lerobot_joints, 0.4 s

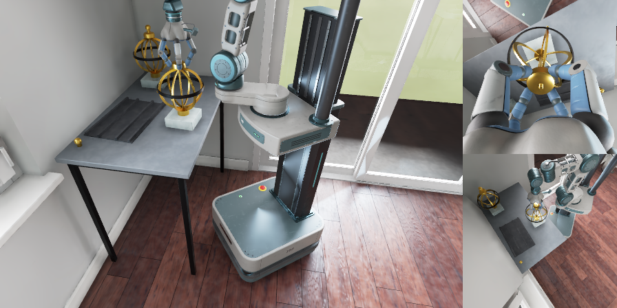R joints 38 16 -20 124 1 76 -39, 327 -290 1043, 0 -1 -100, 96 -26 0, 49, tips 0 -33 157, 35 0 157, 0 35 157, -33 0 157. Torso joints 568. Base. Camera 653 804 1457, -37 -69 -62, -89 46 2
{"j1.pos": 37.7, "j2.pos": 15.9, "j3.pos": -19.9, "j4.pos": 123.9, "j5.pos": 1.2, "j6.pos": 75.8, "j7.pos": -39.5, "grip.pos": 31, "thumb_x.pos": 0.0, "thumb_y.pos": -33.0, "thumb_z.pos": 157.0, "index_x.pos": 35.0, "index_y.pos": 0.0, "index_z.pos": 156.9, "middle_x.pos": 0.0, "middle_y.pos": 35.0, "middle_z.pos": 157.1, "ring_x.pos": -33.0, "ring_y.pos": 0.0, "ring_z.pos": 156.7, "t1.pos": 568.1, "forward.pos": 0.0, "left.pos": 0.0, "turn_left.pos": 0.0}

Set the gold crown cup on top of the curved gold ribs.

{"j1.pos": 37.7, "j2.pos": 15.9, "j3.pos": -19.9, "j4.pos": 124.1, "j5.pos": 1.3, "j6.pos": 75.6, "j7.pos": -39.6, "grip.pos": 35, "thumb_x.pos": 0.0, "thumb_y.pos": -37.9, "thumb_z.pos": 157.2, "index_x.pos": 39.9, "index_y.pos": 0.0, "index_z.pos": 157.2, "middle_x.pos": 0.0, "middle_y.pos": 40.0, "middle_z.pos": 157.3, "ring_x.pos": -37.9, "ring_y.pos": 0.0, "ring_z.pos": 157.0, "t1.pos": 568.0, "forward.pos": 0.0, "left.pos": 0.0, "turn_left.pos": 0.0}
